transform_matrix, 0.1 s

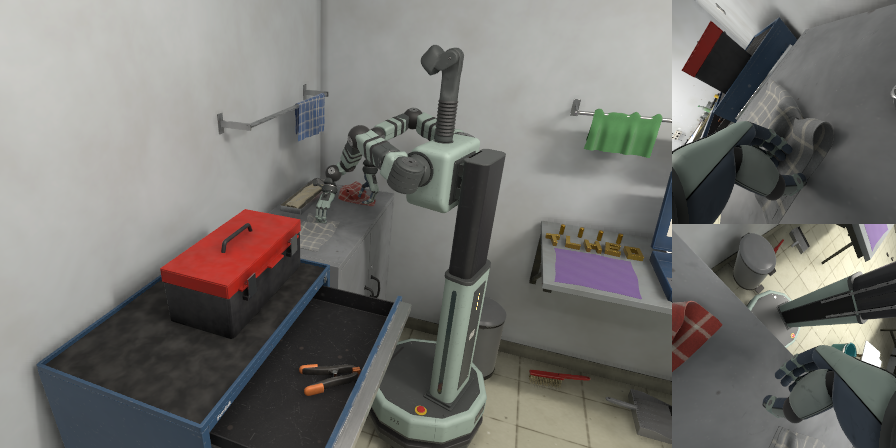R 412 -42 975, 51 26 -82, -85 0 -52, 24, tips 12 21 104, 17 58 105, 3 58 105, -11 58 102. L 491 140 913, 0 1 -100, 32 -95 -1, 29, tips 13 -19 104, 17 -61 105, 3 -61 105, -10 -60 102. Base. Camera -623 1458 1734, 56 -71 -44, -78 -63 2
right matrix: 0.140 -0.851 0.506 0.412 -0.965 -0.003 0.261 -0.042 -0.221 -0.525 -0.822 0.975; gripper: 0.024; thumb: 0.012 0.021 0.104; index: 0.017 0.058 0.105; middle: 0.003 0.058 0.105; ring: -0.011 0.058 0.102
left matrix: 0.948 0.317 -0.004 0.491 0.317 -0.948 0.007 0.140 -0.002 -0.008 -1.000 0.913; gripper: 0.029; thumb: 0.013 -0.019 0.104; index: 0.017 -0.061 0.105; middle: 0.003 -0.061 0.105; ring: -0.010 -0.060 0.102
base: 0.000 0.000 0.000

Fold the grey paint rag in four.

right matrix: 0.140 -0.851 0.506 0.412 -0.966 -0.004 0.260 -0.042 -0.219 -0.525 -0.823 0.975; thumb: 0.013 0.021 0.104; index: 0.017 0.059 0.105
left matrix: 0.949 0.316 -0.006 0.490 0.316 -0.949 0.004 0.140 -0.005 -0.006 -1.000 0.911; gripper: 0.021; thumb: 0.013 -0.024 0.104; index: 0.017 -0.056 0.105; middle: 0.003 -0.057 0.105; ring: -0.010 -0.054 0.102
